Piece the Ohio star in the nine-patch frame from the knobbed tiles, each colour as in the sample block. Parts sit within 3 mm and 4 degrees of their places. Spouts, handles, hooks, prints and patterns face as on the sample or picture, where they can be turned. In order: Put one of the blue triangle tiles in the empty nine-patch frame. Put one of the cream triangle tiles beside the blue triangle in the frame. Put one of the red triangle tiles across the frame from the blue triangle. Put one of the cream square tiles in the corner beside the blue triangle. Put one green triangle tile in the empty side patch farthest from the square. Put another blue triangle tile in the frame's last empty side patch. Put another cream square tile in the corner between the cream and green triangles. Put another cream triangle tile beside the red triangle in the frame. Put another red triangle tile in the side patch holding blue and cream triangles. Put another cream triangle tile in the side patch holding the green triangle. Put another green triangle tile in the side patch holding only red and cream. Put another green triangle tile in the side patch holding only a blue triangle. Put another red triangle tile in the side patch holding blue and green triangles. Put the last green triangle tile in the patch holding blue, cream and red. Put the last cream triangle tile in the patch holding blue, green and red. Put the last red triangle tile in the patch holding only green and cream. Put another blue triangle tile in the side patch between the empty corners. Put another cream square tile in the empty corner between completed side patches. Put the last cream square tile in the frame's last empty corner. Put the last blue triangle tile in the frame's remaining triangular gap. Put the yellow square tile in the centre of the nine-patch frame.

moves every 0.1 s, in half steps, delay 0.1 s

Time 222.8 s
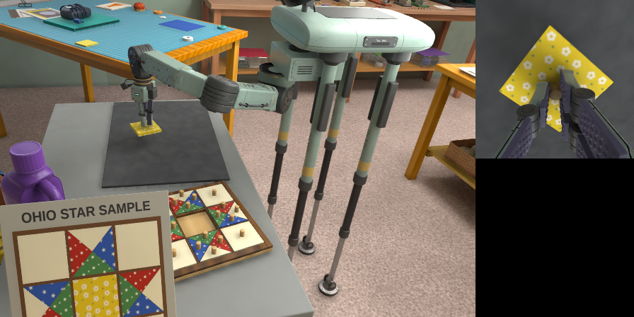C532 R427666561499600500530500595010e498610504

R551500401500504498500
R552500397
R550500399498502500500
R549500401498502500500
R550500399
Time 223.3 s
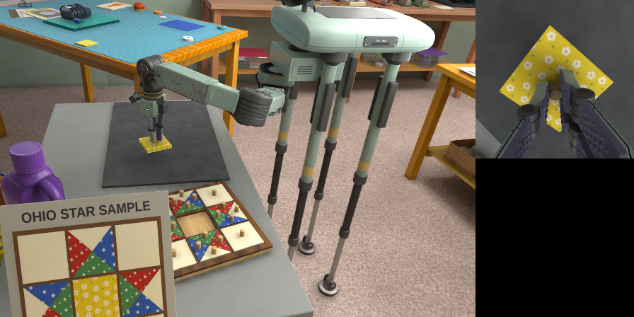C532 R441666534499600500532500595010e521613493

R550500399500502498500
R549500401500504500500
R552502399
R551500401498502500500
R549500403498502498500
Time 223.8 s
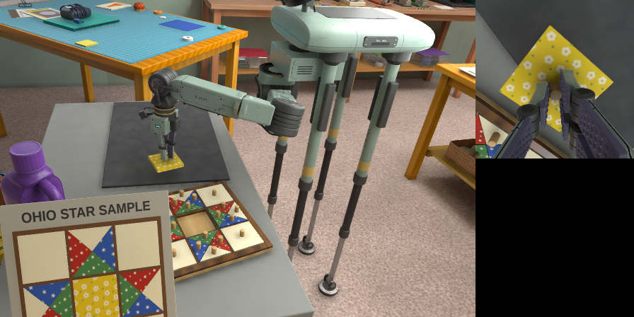C532 R455666507499600500535500594010e543617490

R550502399
R552502399500502500500
R552502399500504500500e546518502
R550502399e540516503
R550504399498502500500e536512504
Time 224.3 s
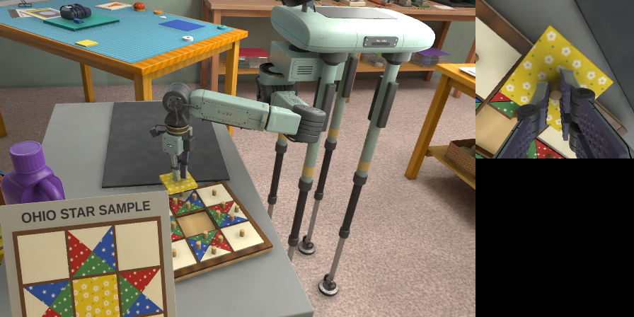C532 R468667480500600501537499593010e557621490

R551502401498502500500e528512503
R551504401498502500500e524506504
R541504414498502500500e514504502
R534504431498502500500
R522502453
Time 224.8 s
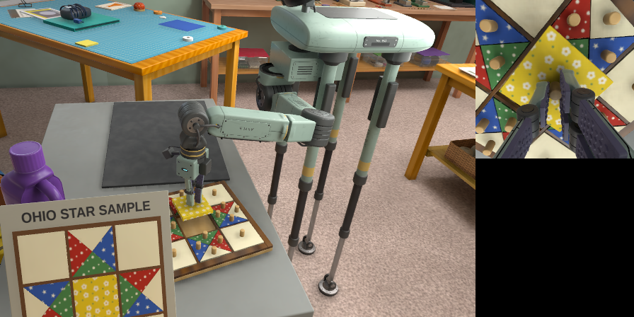C532 R480668456500600501539499592010e562623491

R515502470498502500500
R506500487
hold
hold
hold
R498512500
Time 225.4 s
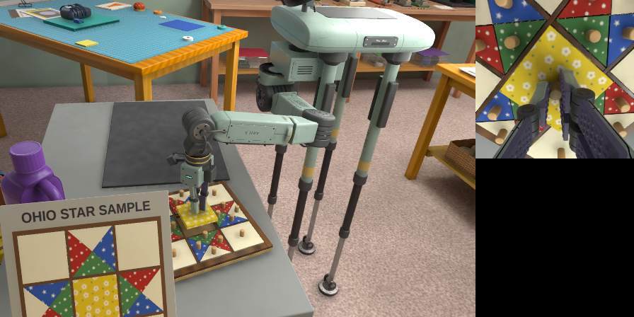C532 R483668452500600500540500592010e563623491

R500526500500502500500
R500532500
R500526500
R500522500
R500520500
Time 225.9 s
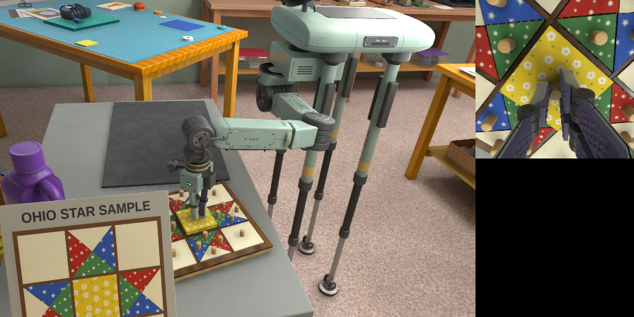C532 R482674452500600500540500591010e563627491

R500514500
R500508500
R500504500
hold
hold
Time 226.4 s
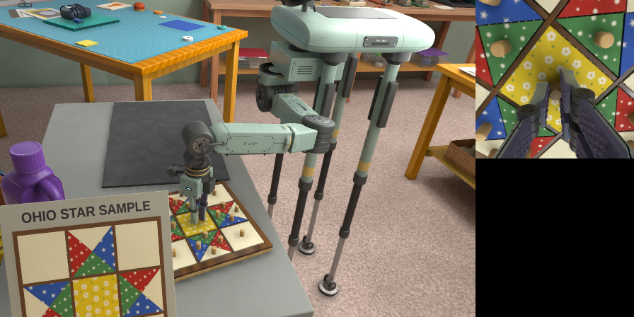C532 R482677452500600500540500591010e563628491

R500502500500500500514
R500500500
hold
hold
hold
hold
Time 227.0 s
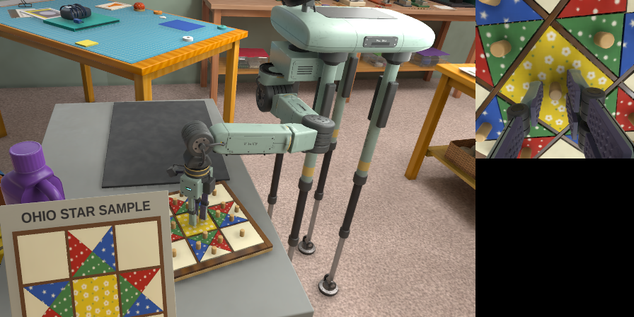C532 R482677452500600500540500591024e563628491

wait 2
R502494500
R500488500
R500472500500500500540
R502454500500500500540
R506432499500500500540
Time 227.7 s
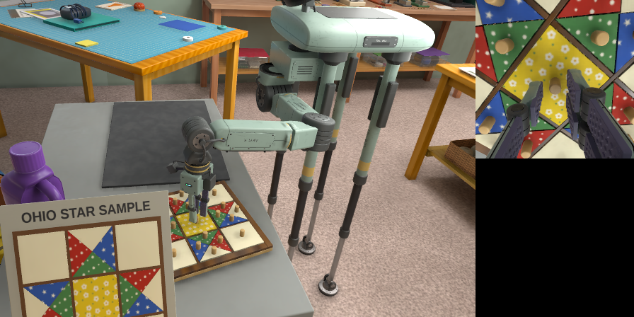C532 R483671452500600500540500591029e563625491

R514416498502500500540e500436512
R518404499502500500540e505424519
R527400498500500500540e505438517
R543420497500500500540
R566454493500500500540
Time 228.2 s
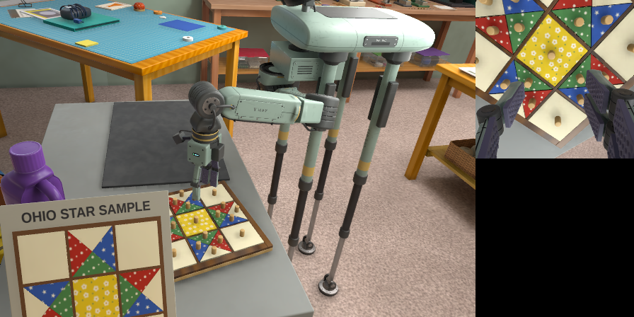C532 R489648452500600500540500591071e565610495

R578478493500500500540
R576490493500500500540
R558500496
R539502497
R523500498500500498500
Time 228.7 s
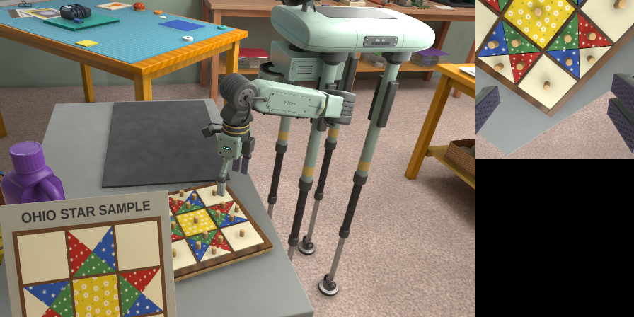C532 R506645450499600500541500591115e578610500

hold
hold
hold
hold
hold
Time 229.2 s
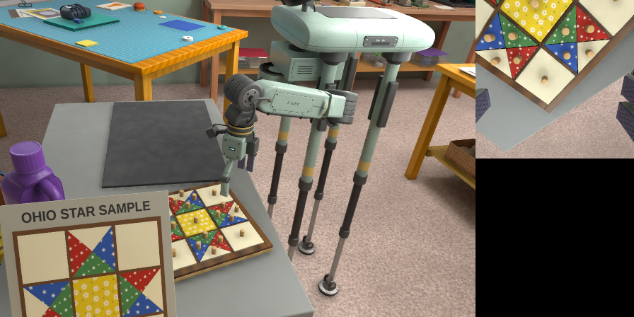C532 R507645450500600500541500591120e578610500

hold
hold
hold
hold
hold
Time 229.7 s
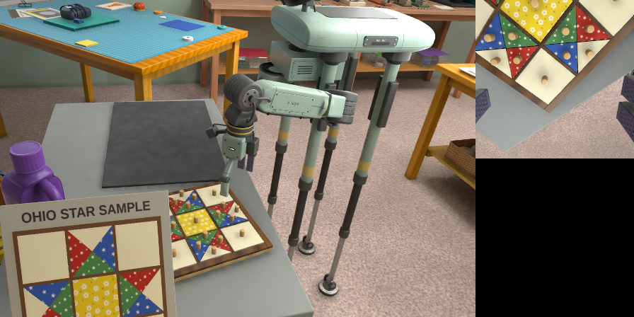C532 R507645450500600500541500591120e578609500

done
